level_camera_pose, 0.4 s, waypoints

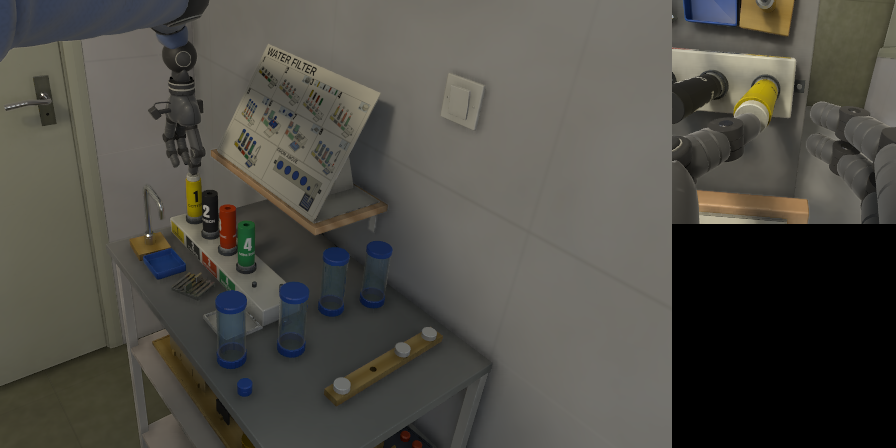R -322 619 1301, 2 100 -2, -64 3 77, 41, tips 0 -32 176, 15 32 178, -15 31 178. Base. Camera 814, 4 51 86, 100 -8 0
R420655575502600498436503577041t500500500i500500500m500500500 B500500500

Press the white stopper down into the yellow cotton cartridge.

R422650573500600500436500577047t500496502i500501500m500501500
